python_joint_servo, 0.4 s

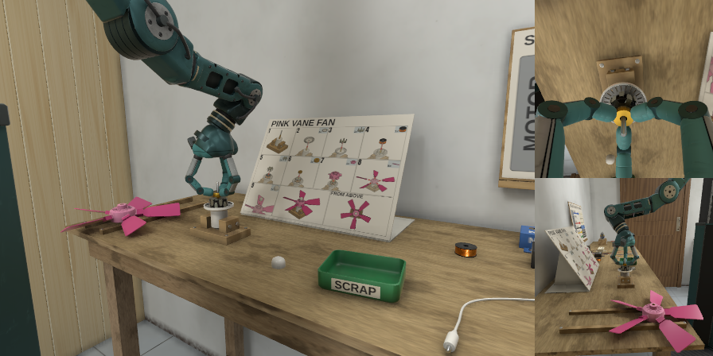R joints 39 32 46 26 -109 41, 428 -221 873, 1 -1 -100, 21 -98 1, 20, tips 0 -19 135, 16 9 135, -15 9 135. Torso joints 826. Base. Camera -331 -291 1035, 99 -5 -16, -6 -100 -3
arm.servo_j([0.675, 0.564, 0.810, 0.447, -1.905, 0.716])
arm.gripper.move(0.020)
arm.move_thumb(0.000, -0.019, 0.135)
arm.move_index(0.016, 0.009, 0.135)
arm.move_middle(-0.015, 0.009, 0.135)
torso.move(0.826)
base.move(0.000, 0.000, 0.000)

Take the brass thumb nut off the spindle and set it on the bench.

arm.servo_j([0.545, 0.674, 0.595, -0.088, -1.957, -0.137])
arm.gripper.move(0.005)
arm.move_thumb(0.000, -0.010, 0.130)
arm.move_index(0.003, 0.001, 0.125)
arm.move_middle(-0.002, 0.002, 0.126)
